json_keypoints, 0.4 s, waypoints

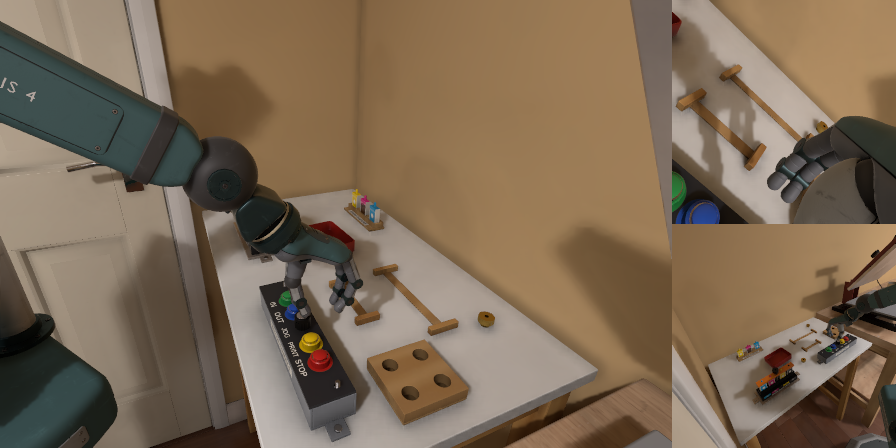R 333 400 937, 0 0 -100, 59 81 0, 31, tips 15 24 124, 24 70 126, 6 70 126. Base. Camera 570 48 1263, -47 77 -43, 85 52 0
{"arm": {"points": [333.3, 400.4, 1057.2, 318.3, 379.7, 937.2, 348.4, 421.0, 937.2], "thumb": [14.7, 23.8, 124.1], "index": [24.1, 69.9, 125.6], "middle": [6.4, 70.0, 125.6]}, "base": [0.0, 0.0, 0.000]}

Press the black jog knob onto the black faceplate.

{"arm": {"points": [333.3, 399.2, 1040.6, 318.1, 378.2, 920.6, 348.4, 419.9, 920.6], "thumb": [14.8, 23.4, 124.3], "index": [24.0, 69.8, 125.6], "middle": [6.5, 69.9, 125.6]}}
